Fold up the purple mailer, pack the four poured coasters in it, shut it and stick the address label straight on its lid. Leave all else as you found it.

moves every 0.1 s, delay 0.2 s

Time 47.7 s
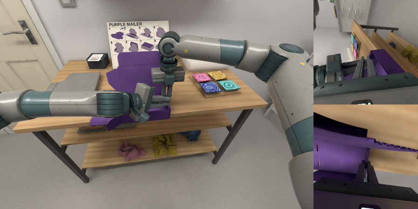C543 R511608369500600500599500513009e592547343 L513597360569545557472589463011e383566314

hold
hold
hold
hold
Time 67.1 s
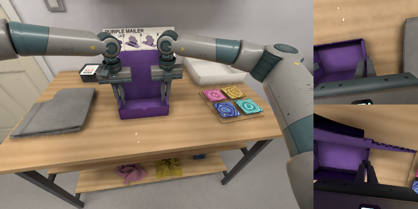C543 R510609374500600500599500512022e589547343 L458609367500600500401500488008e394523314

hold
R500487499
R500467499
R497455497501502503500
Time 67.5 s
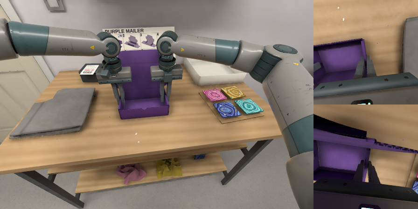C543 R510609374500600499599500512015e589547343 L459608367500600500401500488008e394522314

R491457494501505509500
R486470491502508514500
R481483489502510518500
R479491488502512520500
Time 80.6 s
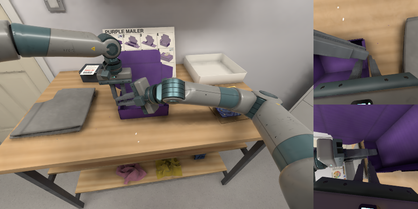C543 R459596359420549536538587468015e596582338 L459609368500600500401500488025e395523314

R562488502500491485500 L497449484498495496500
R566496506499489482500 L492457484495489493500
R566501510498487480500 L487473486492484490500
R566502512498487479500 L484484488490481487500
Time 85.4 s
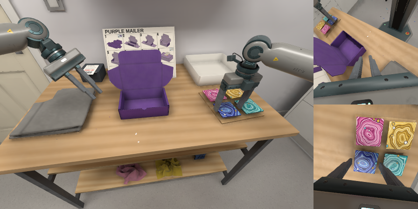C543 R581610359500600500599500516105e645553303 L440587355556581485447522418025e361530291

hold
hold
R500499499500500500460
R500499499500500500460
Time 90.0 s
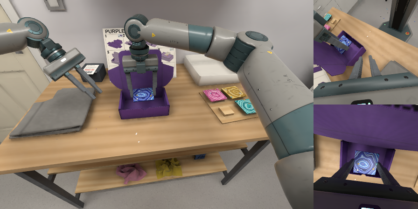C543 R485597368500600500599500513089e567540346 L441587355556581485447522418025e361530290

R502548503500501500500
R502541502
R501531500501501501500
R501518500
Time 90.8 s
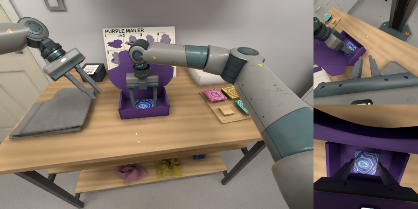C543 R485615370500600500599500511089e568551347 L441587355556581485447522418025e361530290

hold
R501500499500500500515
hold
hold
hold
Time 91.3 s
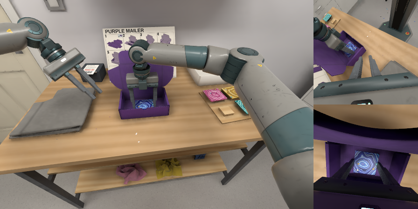C543 R485616370500600500599500511104e568551347 L441587355556581485447522418025e361530290

R501495499
R501476498
R502454497
R508438497
R518435497500499500500
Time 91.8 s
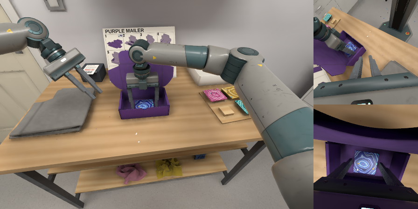C543 R485613369500600500599500511104e568548347 L441587355556581485447522418025e361530290

R537451498500498500500
R555471500500497500500
R570487501500497499500
R576494502500496500500
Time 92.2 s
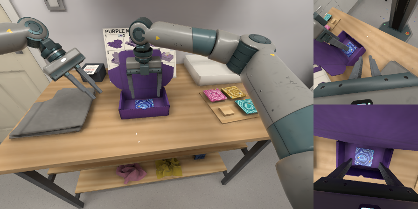C543 R492595369500600500599500512104e575540345 L441587355556581485447522418025e362530291

R578496502500496500500e565502482
R578497502499496500500
R578498503499496499500
R578498505
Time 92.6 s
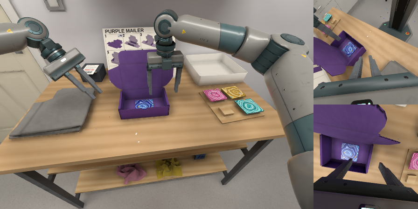C543 R514593370499600500599501516104e596540340 L441587355556581485447522418025e361530290

R577500509500497499500
R577501512500497499500
R576503516
R575503520500498500500e541506473
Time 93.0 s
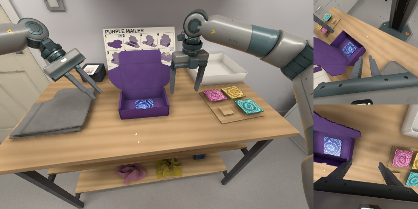C543 R537593372500600500598500520104e613543332 L441587355556581485447522418025e361530290

R574504522500498500500
R574504523
R574505523500498499500
R574505523500498499500
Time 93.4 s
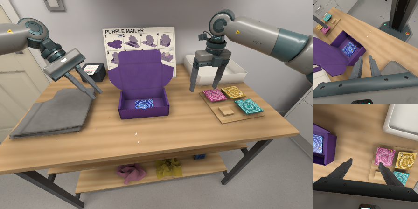C543 R560594378499600500597501522104e625545324 L441587355556581485447522418025e361530291

R574505523
R574505523501498499500
R574504523501498499500
R570504522e509500491
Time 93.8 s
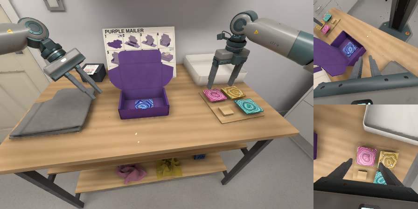C543 R582596385499600499597501524104e632547318 L440587355556581485447522418025e361530291

R552502516
R531501509
hold
hold
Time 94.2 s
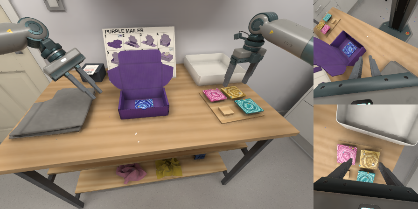C543 R602598392499600499597501526104e635547315 L440586355556581485447522418025e361530290

hold
hold
hold
hold
R498498499
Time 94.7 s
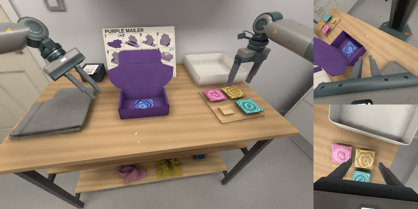C543 R604598392500600500597500526104e635546315 L440586355556581485447522418025e361530291

R497498499
hold
hold
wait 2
R498511498
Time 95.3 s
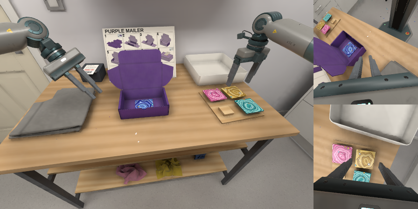C543 R604597392500600500597500526104e635546315 L440586355556581485447522418025e361530291

R497523497
R498530497
R498529498
R499524498
R499519498
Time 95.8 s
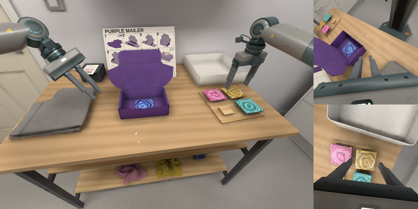C543 R603604392500600500597500526104e636549314 L440586355556581485447522418025e361530291

R499512498
hold
R500502499
hold
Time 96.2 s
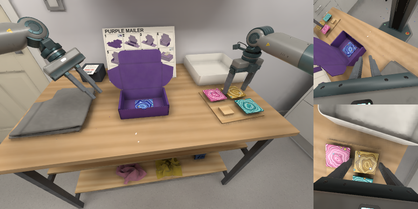C543 R603610392500600500597500526104e636552314 L440586355556581485447522418025e361530291

hold
hold
R499498499500499500460
R499498499500499500460
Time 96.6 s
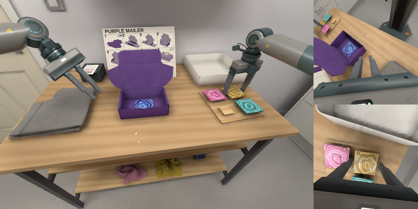C543 R603610392500600500597500526104e636552314 L440586355556581485447522418025e361530291

R499498499500500500460
R499499499500500500490
R499496499500500500490
R497486499500500500490
R494472498
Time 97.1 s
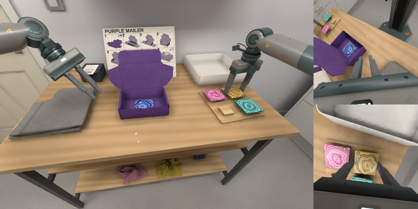C543 R603610392500600500596500526089e636552314 L440586355556581485447522418025e361530291

R482458496
R469452492
R453459487500501500500
R442471481
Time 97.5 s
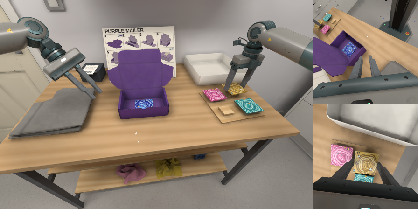C543 R599601391500600500596500526089e635548315 L440586355556581485447522418025e361530291

R435483477500502500500e484491514
R432491474500502500500e481494517
R430495473e479494518
R429496473499502501500e476496520
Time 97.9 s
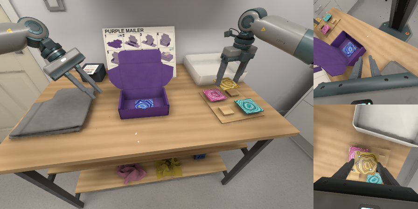C543 R581594386501600500597499524089e631545319 L440586355556581485447522418025e361530291

R429497473499503501500e472495522
R429497473
R429497474500503500500
R429497476
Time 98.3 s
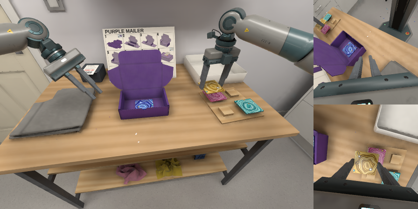C543 R559593378500600500598500522089e623543325 L440587355556581485447522418025e361530291

R428498479500503501500
R428499482500503501500
R427500485499503501500e447494527
R426500488500503501500
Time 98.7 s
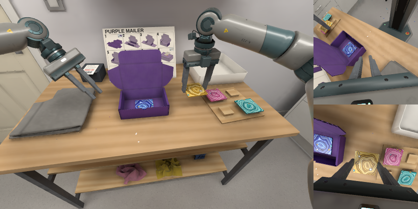C543 R537593372501600500598499519089e611542333 L441587355556581485447522418025e361530291

R426500491500504500500
R426500492500504500500
R426501494500504501500
R426503496500503501500
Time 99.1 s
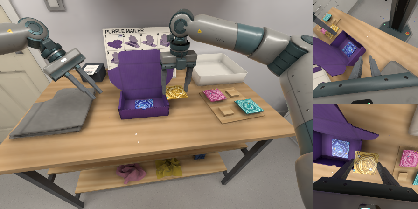C543 R515593369501600500599499515089e593540341 L441587355556581485447522418025e361530290

R427507500501503501500
R431510504 L501499499
R449509504
hold
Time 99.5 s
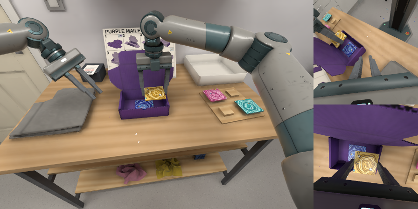C543 R493595369501600499599500512089e573540346 L441587355556581485447522418025e361530290

hold
hold
hold
hold
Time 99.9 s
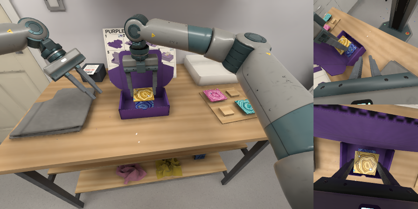C543 R485596369500600500599500511089e566541346 L441587355556581485447522418025e361530290

hold
hold
hold
R503499499
hold
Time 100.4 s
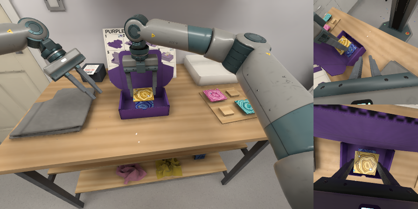C543 R485597370500600500599500512089e566541346 L441587355556581485447522418025e361530290

hold
hold
hold
R501513499
R501527500e499514502
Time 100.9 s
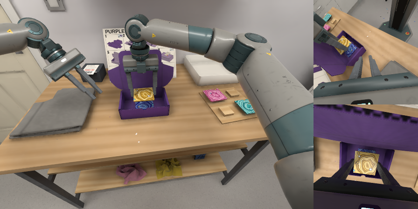C543 R485597370500600500599500512089e567541346 L441587355556581485447522418025e361530290

R501540500
R501543500
R501537499
R501529498
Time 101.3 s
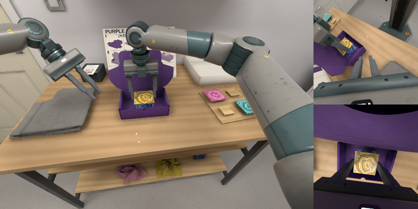C543 R485605370500600500599500512089e567546347 L441587355556581485447522418025e361530290

R501517499
hold
hold
hold
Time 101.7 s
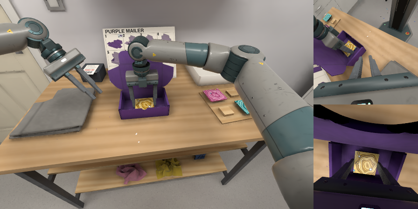C543 R485614370500600500599500511089e568550347 L441587355556581485447522418025e361530290

R501500499500500500515
hold
hold
hold
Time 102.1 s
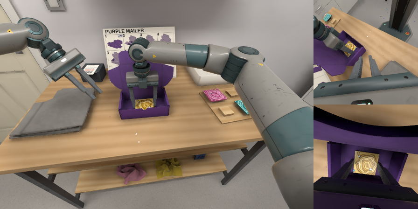C543 R486614370500600500599500512103e568550347 L441587355556581485447522418025e361530290

R500495499
R501477498
R502457497
R509442497
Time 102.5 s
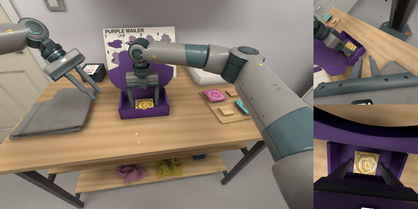C543 R485613369500600500599500512104e567549347 L441587355556581485447522418025e361530290

R519441496
R537456498500499500500
R554474500500498500500
R567488502499497500500
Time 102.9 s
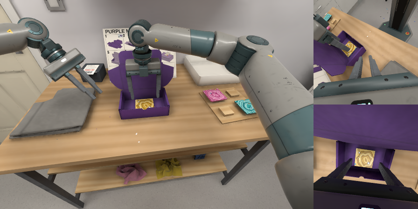C543 R490596369500600500599500512104e571540346 L441587355556581485447522418025e362530291

R572494502499497500500
R573496502500497500500e562502483
R574497502500497499500
R574498503500497499500
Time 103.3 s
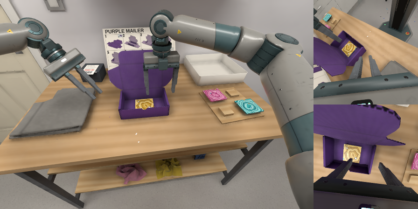C543 R510593370499600500599501515104e589540342 L441587355556581485447522418025e361530290

R574499504500497499500
R573500508500497500500
R572502512500497500500
R571504517
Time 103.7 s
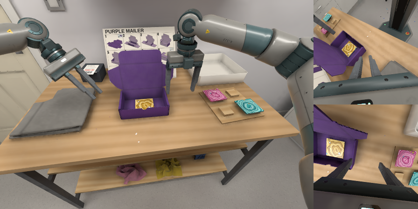C543 R532593371500600500598500518104e608542335 L441587355556581485447522418025e361530290

R569506521499497499500e536508478
R568507524e530506480
R568508525500497499500e527505481
R568508526
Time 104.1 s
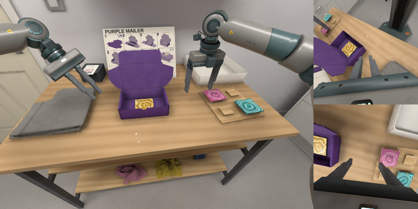C543 R553595377499600499598501521104e620544327 L441587355556581485447522418025e361530291

R565507525501498500500
R548505518
R528503510
R512500504501499499500
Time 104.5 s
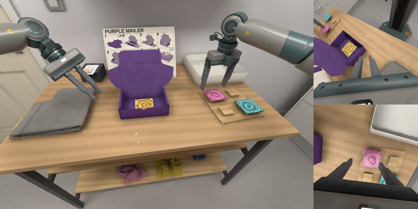C543 R573597385499600499597501523104e628546322 L441587355556581485447522418025e361530291

R503499501
hold
hold
R500511500500500500505
